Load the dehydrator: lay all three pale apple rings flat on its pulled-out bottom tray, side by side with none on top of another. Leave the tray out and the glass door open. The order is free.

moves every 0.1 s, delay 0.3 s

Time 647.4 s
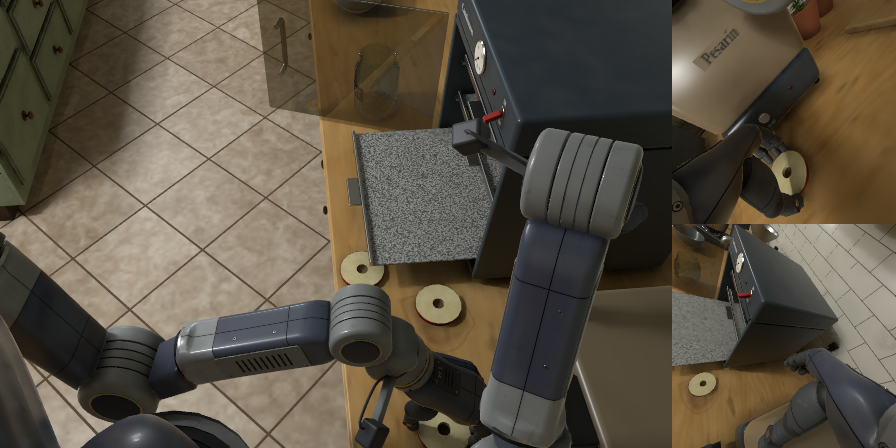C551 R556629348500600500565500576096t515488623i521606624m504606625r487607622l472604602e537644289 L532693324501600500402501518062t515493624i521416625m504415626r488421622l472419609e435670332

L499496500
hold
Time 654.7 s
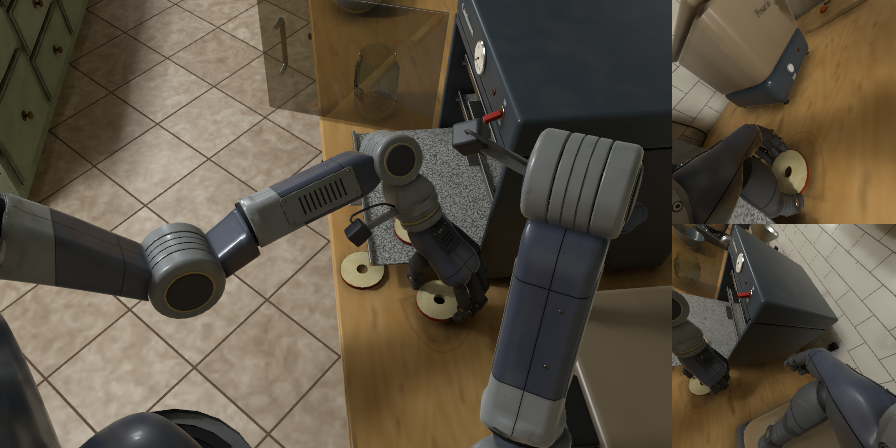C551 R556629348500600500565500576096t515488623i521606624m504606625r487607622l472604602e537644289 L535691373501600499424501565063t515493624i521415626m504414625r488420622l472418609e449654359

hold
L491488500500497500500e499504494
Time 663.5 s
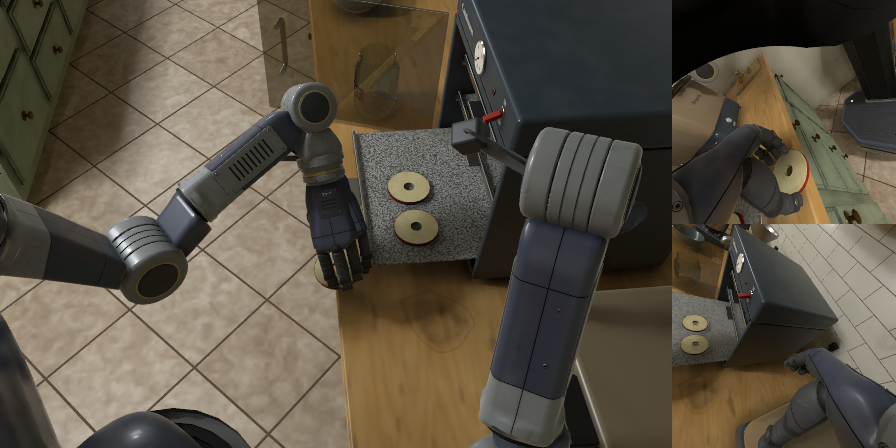C551 R556629349500600500565500576096t515488623i521606624m504606625r487607622l472604602e537644289 L497689386514599500483502599058t515491624i521420626m504417626r488424622l473422609e433665370

L496475512500486500500e490496519
L501477519500483500500e495493516
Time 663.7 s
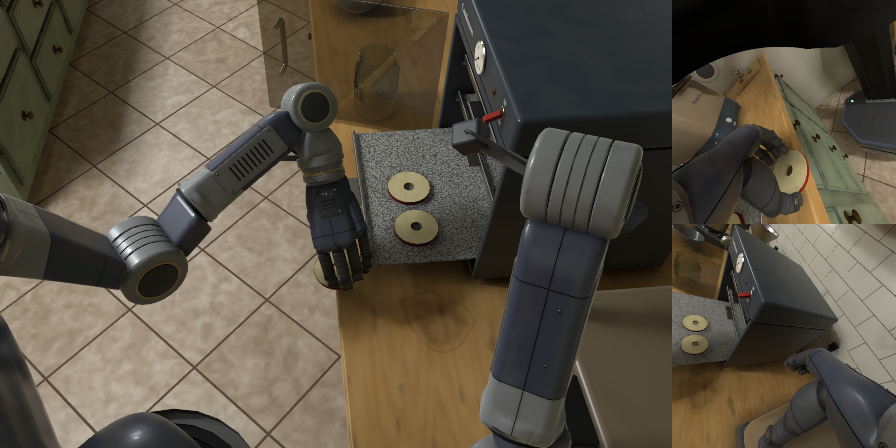C551 R556629348500600500565500576096t515488623i521606624m504606625r487607622l472604602e537644289 L496688386514599501482502598058t515491624i521420626m504417626r488424622l473422609e432665371

L506481523500482500500
L510486525499482499500
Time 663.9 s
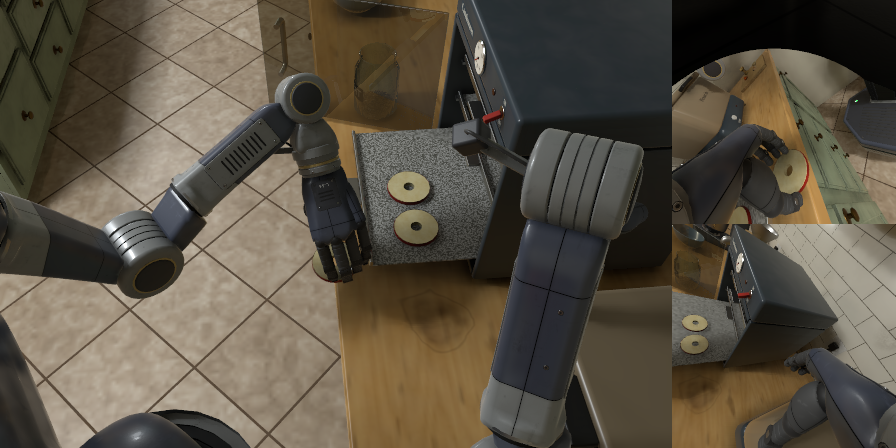C551 R556629348500600500565500576096t515488623i521606624m504606625r487607622l472604602e537644289 L495682387514599502473502596058t515491624i521420626m504417626r488424622l473422609e429665375

L512491527500482499500
L513494528500482500500
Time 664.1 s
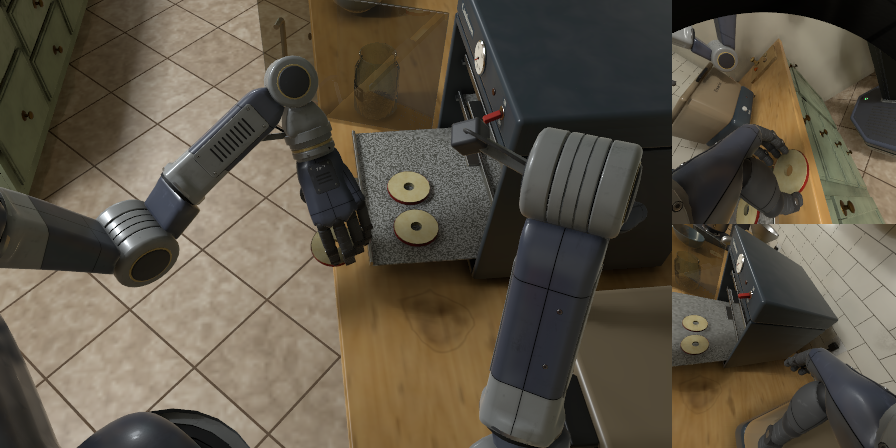C551 R556629349500600500565500576096t515488623i521606624m504606625r487607622l472604602e537644289 L496677392513599504460502592058t515491624i521420626m504417626r488424622l473422609e430663378

L514495527500482500500
L515497527501481500500
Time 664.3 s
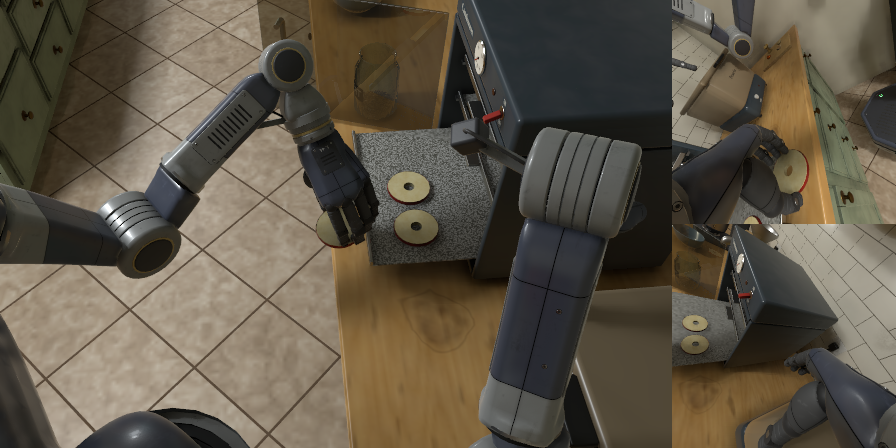C551 R556629349500600500565500576096t515488623i521606624m504606625r487607622l472604602e537644289 L499675398513599505448503585058t515491624i521420626m504417626r488424622l473422609e430661380

L515499527501481499500
L515501526501482499500
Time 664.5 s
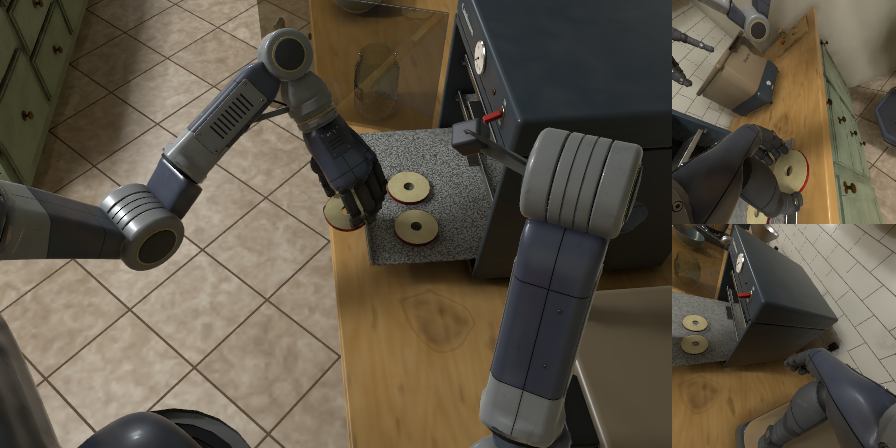C551 R556629349500600500565500576096t515488623i521606624m504606625r487607622l472604602e537644289 L502674405512599506436502577058t515491624i521420626m504417626r488424622l473422609e432659381

L516502526501482500500
L517502526500482500500
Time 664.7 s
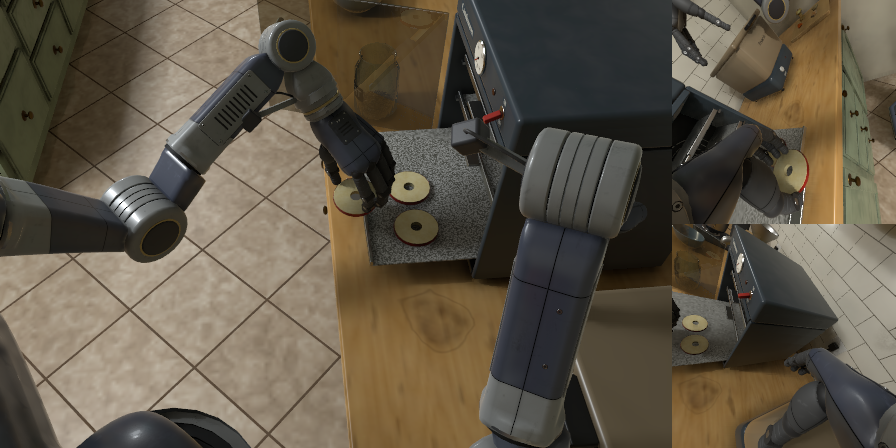C551 R556629349500600500565500576096t515488623i521606624m504606625r487607622l472604602e537644289 L506673411510599509426502567058t515491624i521420626m504417626r488424622l473422609e433657383

L516504526500482499500
L516505526501481499500
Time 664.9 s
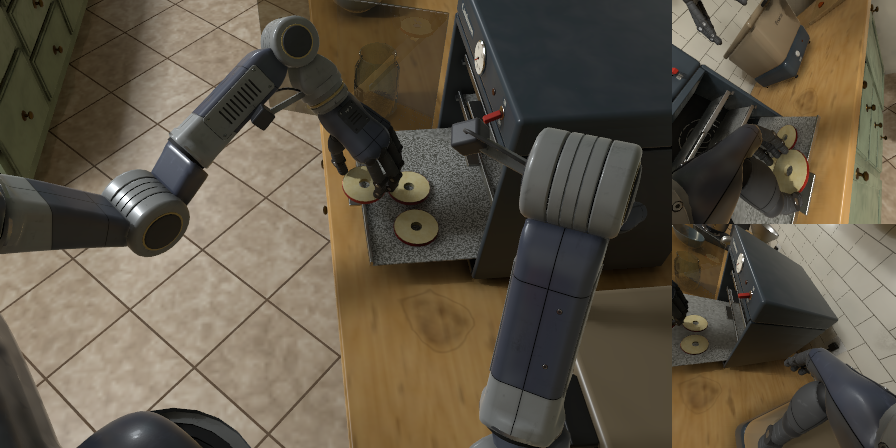C551 R556629349500600500565500576096t515488623i521606624m504606625r487607622l472604602e537644289 L509674417509599510417502556058t515491624i521420626m504417626r488424622l473422609e434655384

L516506525501481499500
L516508524501482500500
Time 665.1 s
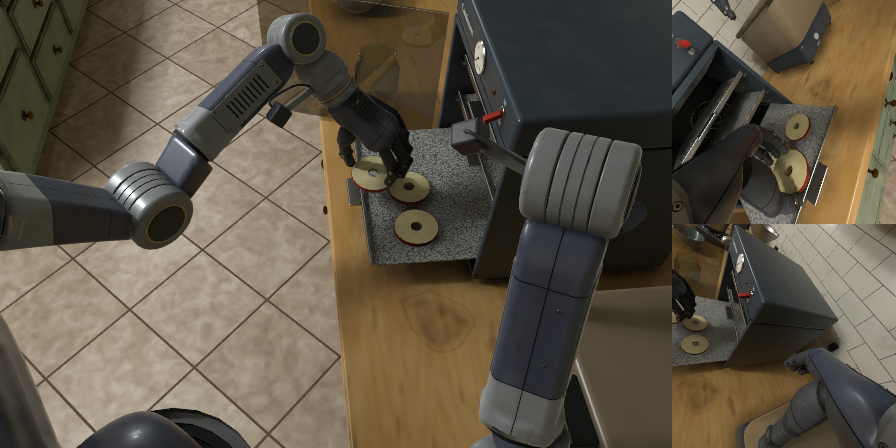C551 R556629349500600500565500576096t515488623i521606624m504606625r487607622l472604602e537644289 L513675423507599511410502544058t515491624i521420626m504417626r488424622l473422609e435652385

L516510524501482500500
L515511522501483499500
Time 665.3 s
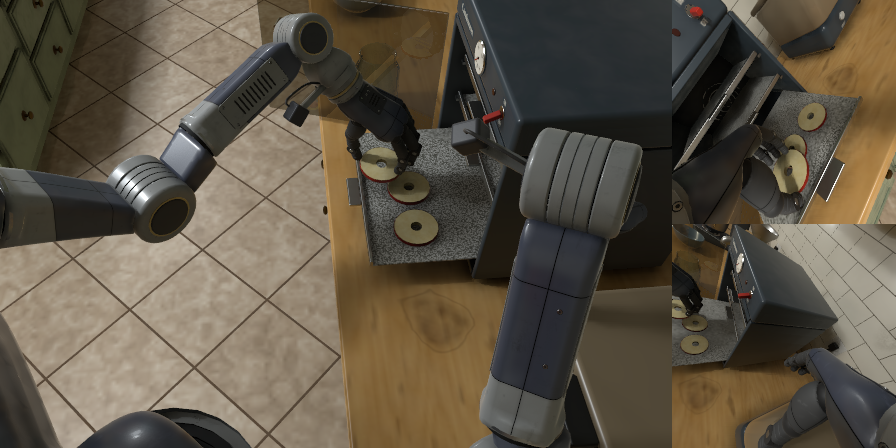C551 R556629349500600500565500576096t515488623i521606624m504606625r487607622l472604602e537644289 L517677431506599512404502526058t515491624i521420626m504417626r488424622l473422609e437650386

L511512516501488499500
L507512510501493500500
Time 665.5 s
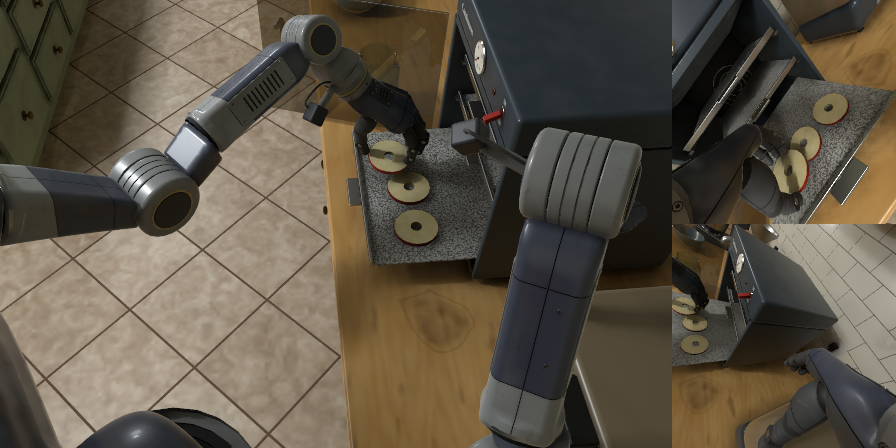C551 R556629349500600500565500576096t515488623i521606624m504606625r487607622l472604602e537644289 L520678435504599513401502516058t515491624i521420626m504417626r488424622l473422609e438647387

L502510504
L500505500t499497500m501504499
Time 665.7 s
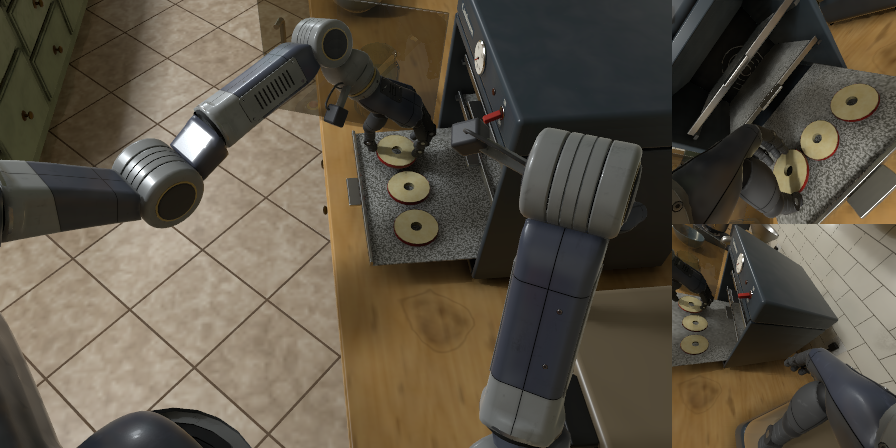C551 R556629349500600500565500576096t515488623i521606624m504606625r487607622l472604602e537644289 L524681440503599513400502504058t515491624i521420626m504417626r488424622l473422609e440644387

L498505499t500502500m500498500
Lt500504500i500499500m500495501r500499500l500499500
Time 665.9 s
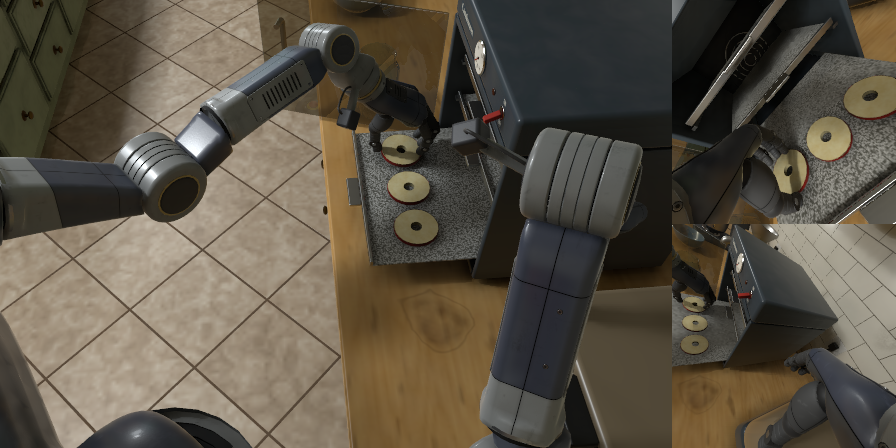C551 R556629349500600500565500576096t515488623i521606624m504606625r487607622l472604602e537644289 L525683442502599514400502500055t515489624i521420626m504419626r488424622l473422609e441643388

Lt500505500i500497500m499494501r500497500l500497500
Lt500506500i500495500m500494500r500496500l500496500
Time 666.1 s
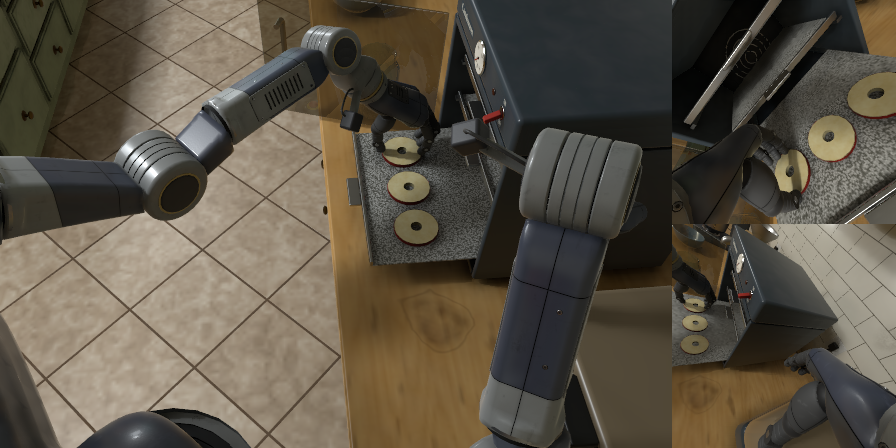C551 R556629348500600501565500576096t515488623i521606624m504606625r487607622l472604602e537644289 L525683442502599514400502500053t514488624i521420625m504421625r488424622l473422609e441643388

Lt500505500i500494500m500493500r500495500l500495500
Lt501506500i500488500m500490500r500486500l500488499
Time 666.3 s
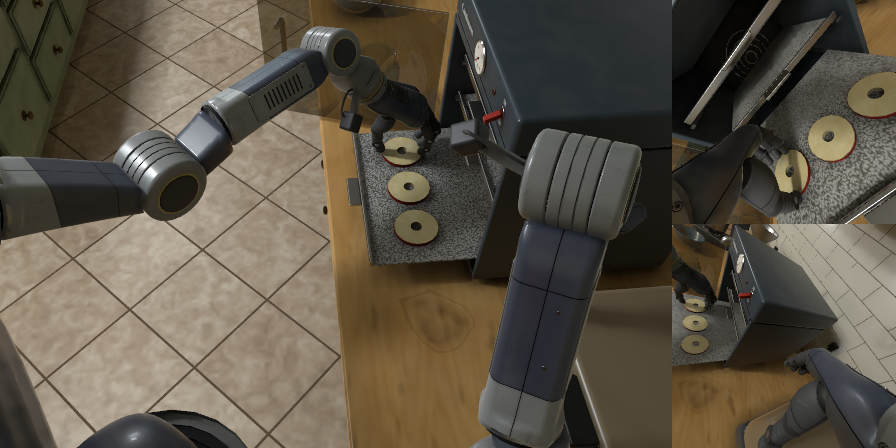C551 R556629348500600501565500576096t515488623i521606624m504606625r487607622l472604602e537644289 L525684442503599514400503500056t514491624i521420625m504418625r488423622l473421609e441643388

Lt501504500i500488500m500490500
Lt501502500i500490499m500492500
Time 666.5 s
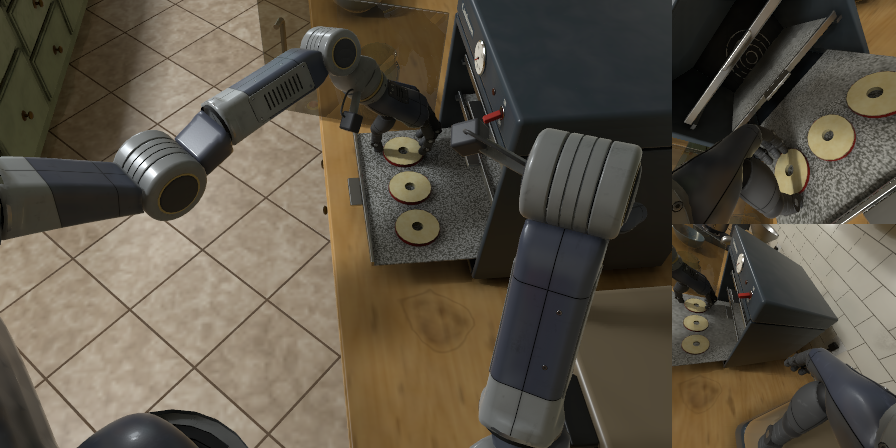C551 R556629348500600500565500576096t515488623i521606624m504606625r487607622l472604602e537644289 L525684442503599514400503500065t514495624i521416625m504414625r488420622l473418609e440643388

Ll500498499
Lm501500500
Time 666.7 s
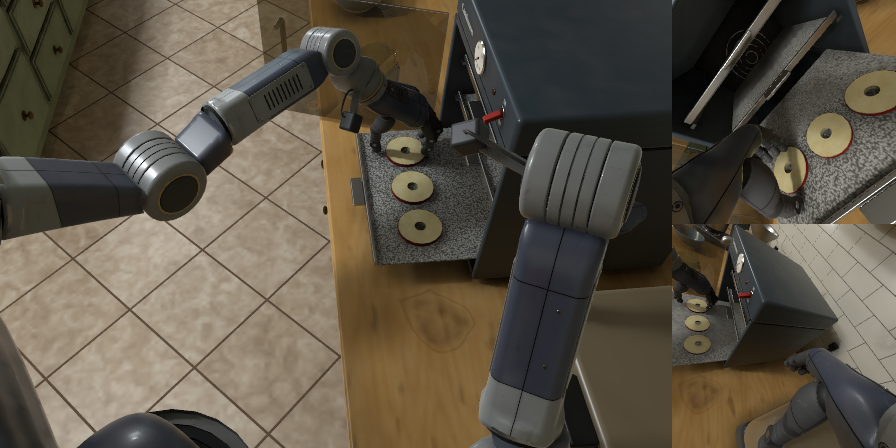C551 R556629348500600500565500576096t515488623i521606624m504606625r487607622l472604602e537644289 L525684442503599514400503500073t515498624i521411626m504409625r488412622l472410609e440643388

Li500499500
Lm501502501
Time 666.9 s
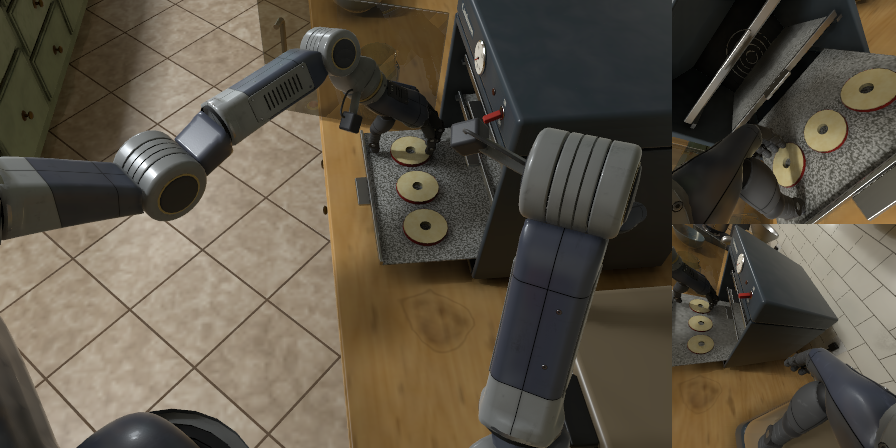C551 R556629349500600500565500576096t515488623i521606624m504606625r487607622l472604602e537644289 L525684443503599514400503500079t515499624i521405625m503404625r488408622l473408608e440643387

Li500501501m501503501
Li500502501m501504501
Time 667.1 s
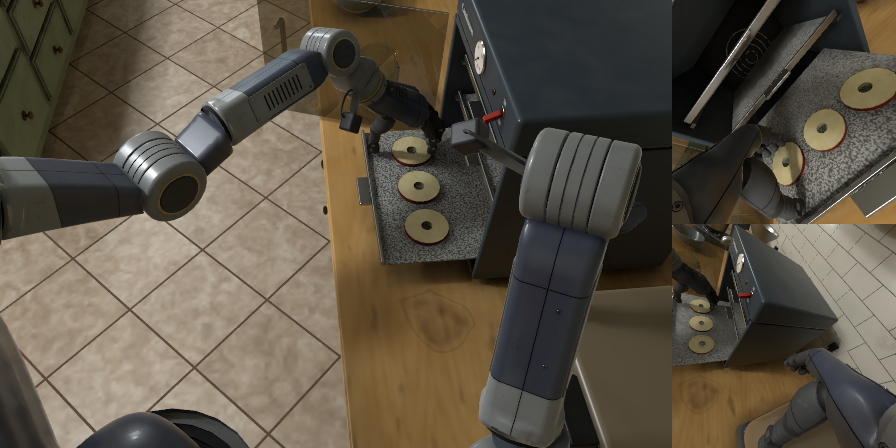C551 R556629348500600500565500576096t515488623i521606624m504606625r487607622l472604602e537644289 L525684443503599514400503500079t515499624i521405625m504405625r488407622l473409608e440643387

L497501497t500503500i500498500m501500501r500496500l499494498
L495490497
L492476496
L485463493t500501500i500500501
L476459489i500501500m499500499
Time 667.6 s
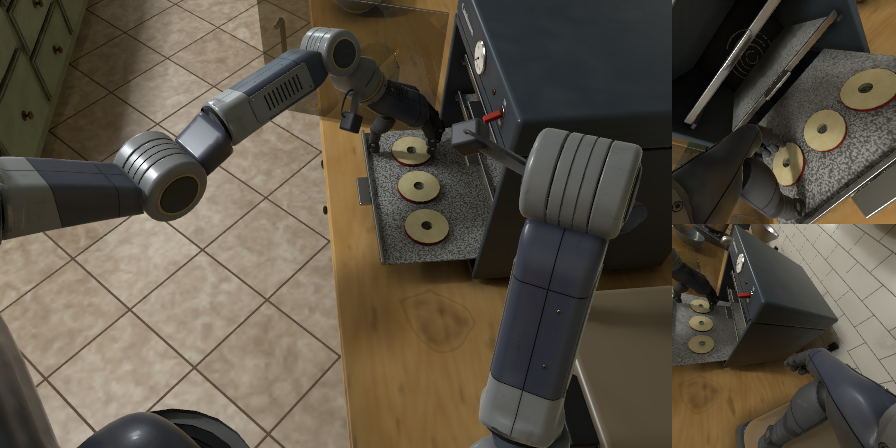C551 R556629349500600500565500576096t515488623i521606624m504606625r487607622l472604602e537644289 L525683442503599514400503500081t515500624i521404625m504405626r488405622l472406608e440644387

L468462486
L463468484
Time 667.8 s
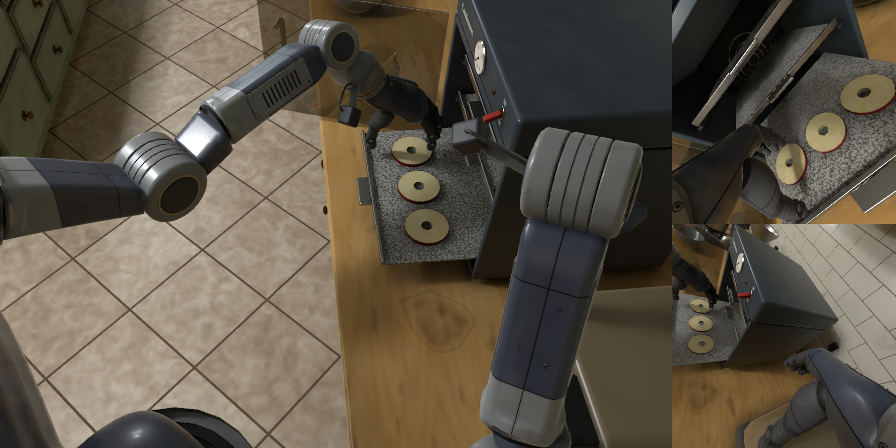C551 R556629349500600500565500576096t515488623i521606624m504606625r487607622l472604602e537644289 L522675441502599514400502500083t515502624i521402625m505404626r488404622l472404607e439645387

L462474484
L464479485
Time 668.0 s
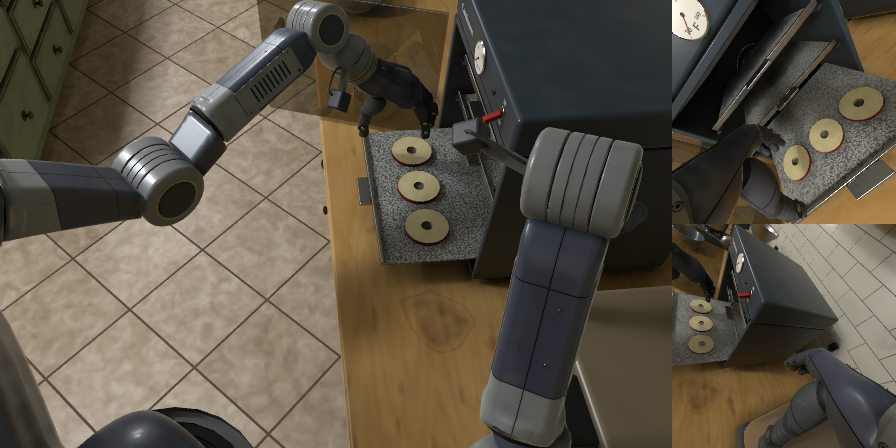C551 R556629348500600500565500576096t515488623i521606624m504606625r487607622l472604602e537644289 L518668439502599515400502500083t515502624i521404626m504404625r488404622l472404607e437648387

L470484487
L478488490
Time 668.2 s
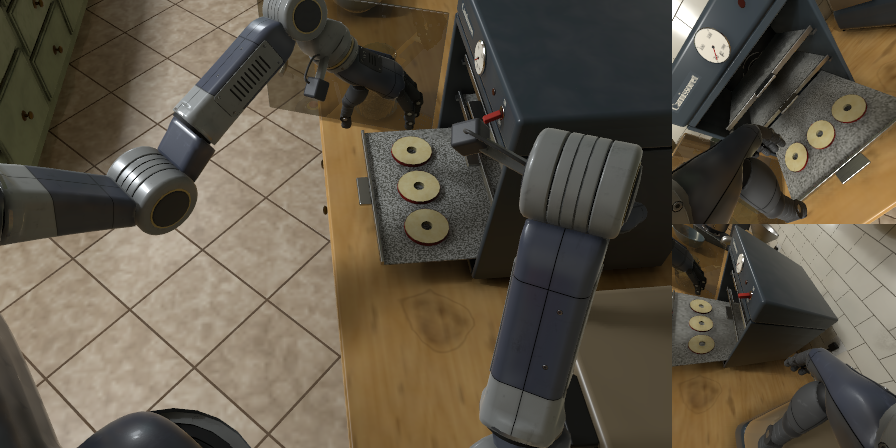C551 R556629348500600500565500576096t515488623i521606624m504606625r487607622l472604602e537644289 L510661435503599515400503500083t515502624i521404625m504404625r488404622l472404607e434652386

L487494494
L495498498
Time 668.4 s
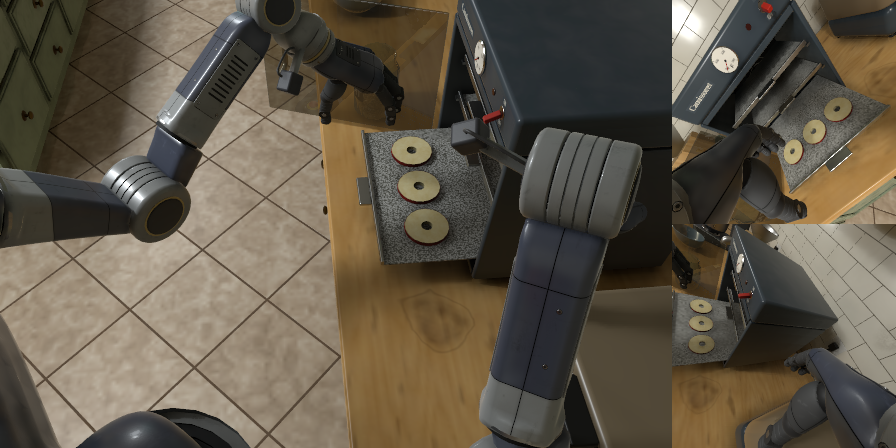C551 R556629349500600500565500576096t515488623i521606624m504606625r487607622l472604602e537644289 L503657432503599515400503500083t515502624i521404625m504404625r488404622l472404607e432655386

hold
hold
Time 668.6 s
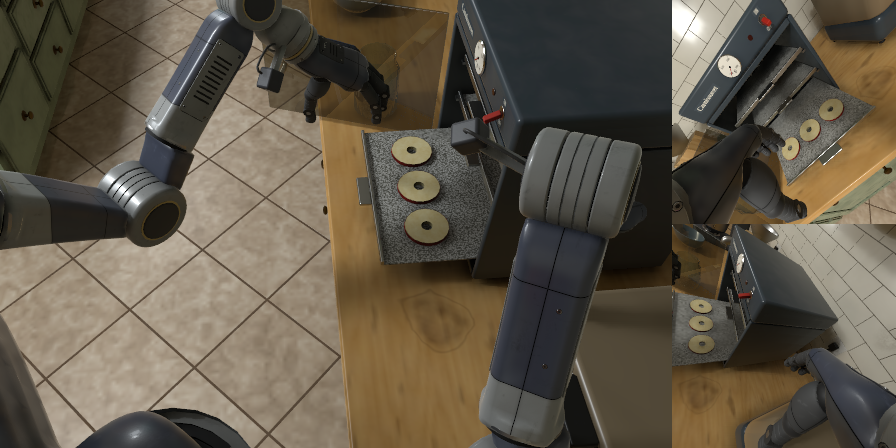C551 R556629349500600500565500576096t515488623i521606624m504606625r487607622l472604602e537644289 L499655430502599515400502500083t515502624i521404625m504404625r488404622l472404607e431655386

L504511491498499500500
L508523482496497500500
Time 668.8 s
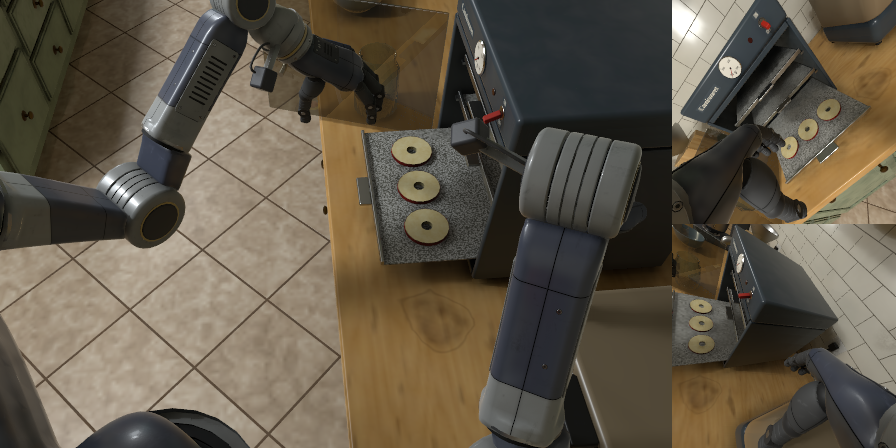C551 R556629349500600500565500576096t515488623i521606624m504606625r487607622l472604602e537644289 L498655430502599514400502500083t515502624i521404625m504404625r488404622l472404607e431655386

L510534478494496500500
L511540479492496500500
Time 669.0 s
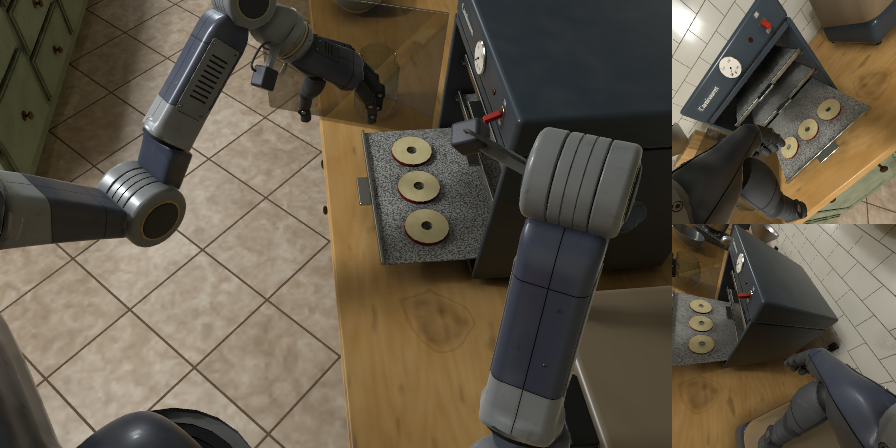C551 R556629349500600500565500576096t515488623i521606624m504606625r487607622l472604602e537644289 L499655430502599514400502500083t515502624i521404625m504404625r488404622l472404607e431656385

L507542485493496500500
L503539492495497500500
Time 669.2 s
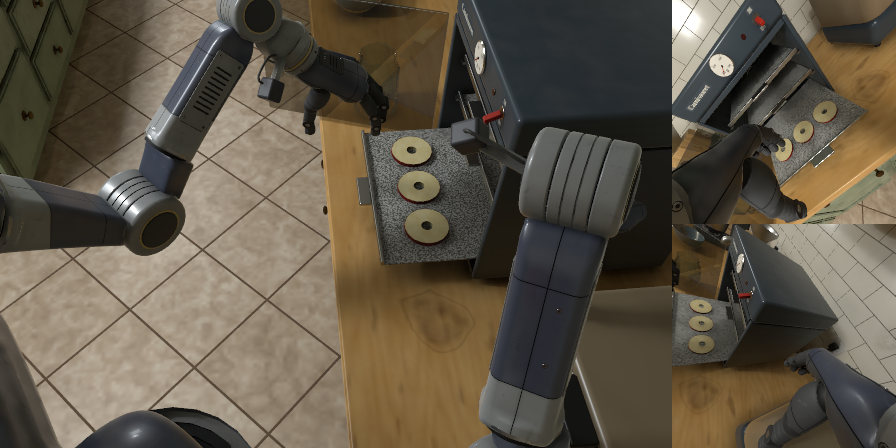C551 R556629349500600500565500576096t515488623i521606624m504606625r487607622l472604602e537644289 L501662425502599510400502497083t515502624i521404625m504404625r488404622l472404607e430660381

L500532497497498500500
L499522499
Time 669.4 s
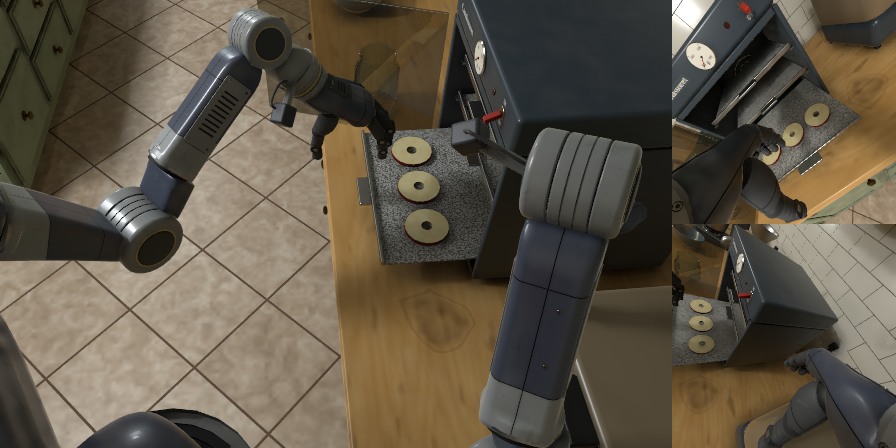C551 R556629348500600500565500576096t515488623i521606624m504606625r487607622l472604602e537644289 L504671420501600504400501494083t515502624i521404625m504404625r488404622l472404607e429664377

L498512499
L496504499
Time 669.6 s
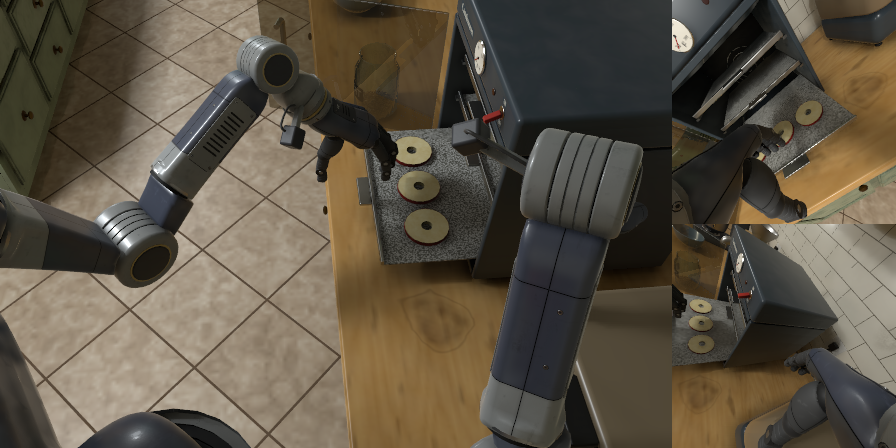C551 R556629349500600500565500576096t515488623i521606624m504606625r487607622l472604602e537644289 L504680419501600500400501492083t515502624i521404625m504404625r488404622l472404607e427666375

L494500499
L491500500
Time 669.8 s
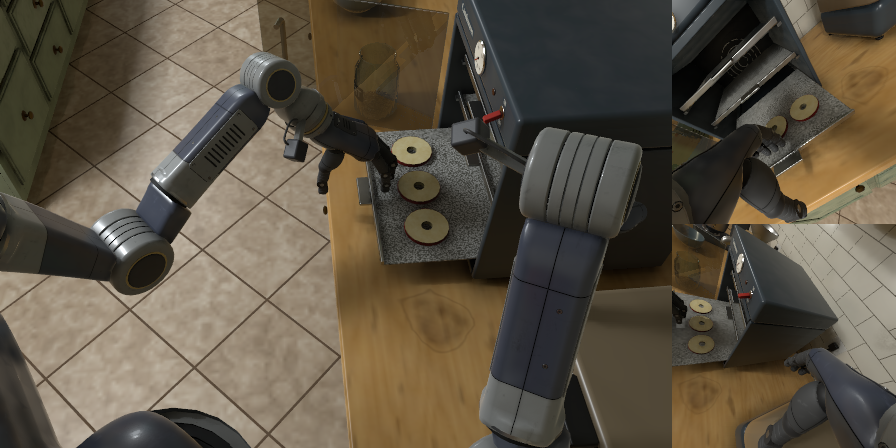C551 R556629349500600500565500576096t515488623i521606624m504606625r487607622l472604602e537644289 L504684419501600500400501492083t515502624i521404625m504404625r488404622l472404607e426667374

L489500500
L489499499
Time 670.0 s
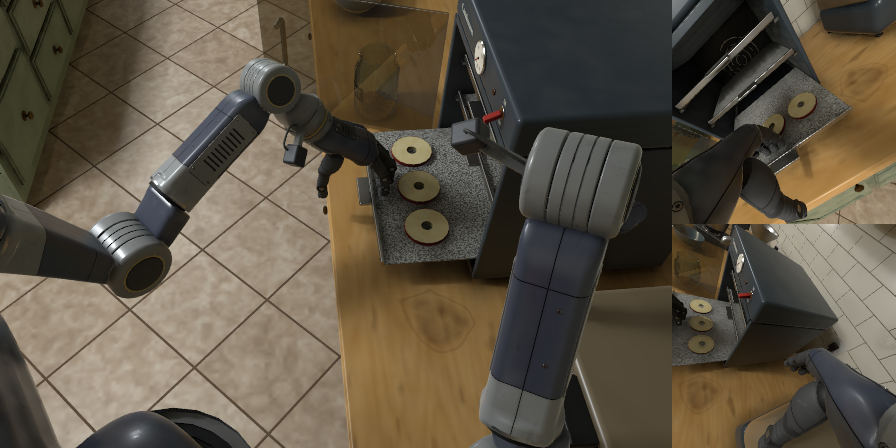C551 R556629349500600500565500576096t515488623i521606624m504606625r487607622l472604602e537644289 L504685419501600500400501492083t515502624i521404625m504404625r488404622l472404607e426668374

L491499499
L492499499i500501500
